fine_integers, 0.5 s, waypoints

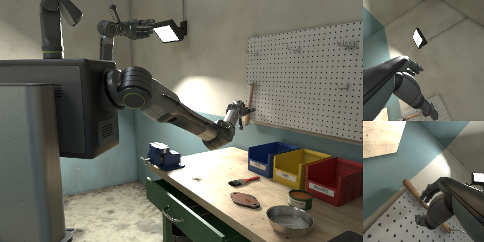R 937 -629 447, 71 -70 4, 70 70 -14, 45, tips 18 24 148, 28 87 149, 7 87 149, -12 49 75, -25 47 69. L 686 -115 919, 40 -91 13, -92 -40 1, 114, tips 18 13 147, 25 -124 148, 5 -124 149, -15 -125 145, -33 -123 122. Camera -719 -618 672, 96 23 -18, 24 -97 -1
93713,-62949,44652,4905,15015,-7271,4490,1772,2412,14813,2769,8700,14941,738,8665,14905,-1171,4881,7539,-2542,4680,6872,68579,-11454,91950,13914,-8957,15787,11420,1790,1258,14702,2509,-12407,14843,476,-12448,14911,-1495,-12530,14465,-3344,-12295,12239

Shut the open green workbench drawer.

89389,-57812,44652,4838,15006,-7161,4503,1785,2424,14815,2766,8771,14939,739,8638,14960,-1169,4788,7830,-2461,4654,7010,68548,-11454,91942,13906,-8958,15793,11420,1790,1258,14702,2509,-12407,14843,476,-12448,14911,-1495,-12530,14465,-3344,-12295,12239
